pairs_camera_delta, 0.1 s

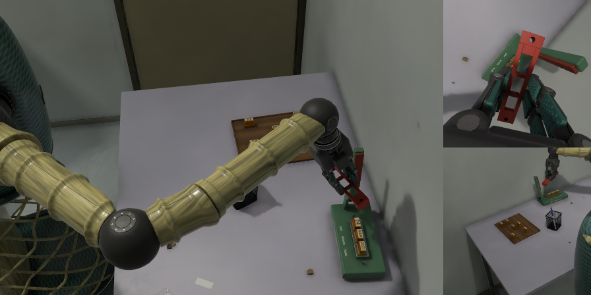R 299 79 1384, 37 63 68, 83 -55 5, 31. Base. Camera 1340, -5 -66 -75

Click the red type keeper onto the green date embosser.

position x=+37 y=+48 z=+6 rotation rx=+3.7 ry=+3.8 rz=+13.7 grip=-9 | base forward=+0 left=+0 turn_left=+0.0
